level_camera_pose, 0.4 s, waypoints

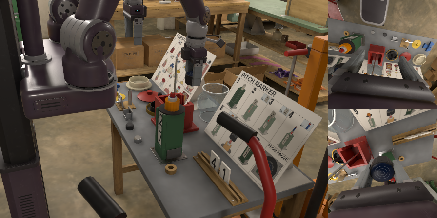R 119 451 1086, 0 100 0, 31 0 -95, 56. L -101 342 1196, 0 100 0, -38 0 92, 94. Base. Camera 743, 2 47 88, 100 -4 0
R530613522500600500531500405056 L475585549500600500462500592094 B500500500

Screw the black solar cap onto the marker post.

R515614512499600500554500416046
